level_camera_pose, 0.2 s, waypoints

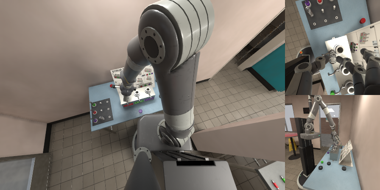R -138 709 355, -21 98 5, 4 -4 100, 19, tips 0 -21 175, 30 94 176, 0 21 177, -30 95 176. Base. Head 0 63. Camera 944, 0 89 45, 100 0 0
R466677339479598505504496600019t500500500i500500500m500500500r500500500 B500500500 E500500

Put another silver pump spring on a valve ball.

R477673347476597505504496600004t500520492m500469486r500499500
